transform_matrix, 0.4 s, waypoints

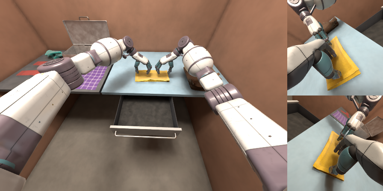R 917 -135 916, 6 1 -100, 0 100 1, 64, tips 21 16 153, 30 100 155, 6 100 154. L 913 46 913, 5 -1 -100, -1 100 -1, 64, tips 21 -16 154, 30 -100 155, 6 -100 155. Base. Head 3 49. Camera 209 4 1406, 66 3 -75, 5 -100 0
right matrix: -0.998 0.005 0.059 0.917 0.005 1.000 0.007 -0.135 -0.059 0.008 -0.998 0.916; gripper: 0.064; thumb: 0.021 0.016 0.153; index: 0.030 0.100 0.155; middle: 0.006 0.100 0.154
left matrix: -0.998 -0.009 0.055 0.913 -0.010 1.000 -0.013 0.046 -0.055 -0.014 -0.998 0.913; gripper: 0.064; thumb: 0.021 -0.016 0.154; index: 0.030 -0.100 0.155; middle: 0.006 -0.100 0.155
base: 0.000 0.000 0.000
head: 0.048 0.851

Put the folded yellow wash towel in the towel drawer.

right matrix: -0.998 -0.004 0.059 0.920 -0.004 1.000 -0.001 -0.134 -0.059 -0.001 -0.998 0.885; thumb: 0.022 0.016 0.153
left matrix: -0.998 -0.004 0.058 0.919 -0.004 1.000 -0.006 0.045 -0.058 -0.006 -0.998 0.882
